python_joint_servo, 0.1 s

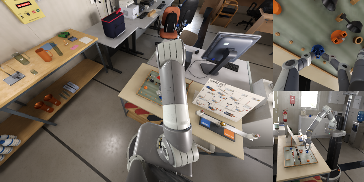R joints -27 47 -26 114 30 31 37, 547 29 87, 2 -5 -100, 33 -94 5, 22, tips 0 -24 176, 30 124 157, 0 21 178, -30 125 157. Torso joints 870. Base. Camera 7 174 925, 52 14 -85, 25 -97 0
arm.servo_j([-0.478, 0.823, -0.460, 1.982, 0.519, 0.547, 0.647])
arm.gripper.move(0.022)
arm.move_thumb(0.000, -0.024, 0.176)
arm.move_index(0.030, 0.124, 0.157)
arm.move_middle(0.000, 0.021, 0.178)
arm.move_ring(-0.030, 0.125, 0.157)
torso.move(0.870)
base.move(0.000, 0.000, 0.000)

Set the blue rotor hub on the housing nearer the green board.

arm.servo_j([-0.467, 0.836, -0.445, 1.979, 0.534, 0.527, 0.644])
arm.move_index(0.030, 0.124, 0.158)
arm.move_middle(0.000, 0.022, 0.178)
arm.move_ring(-0.030, 0.126, 0.157)
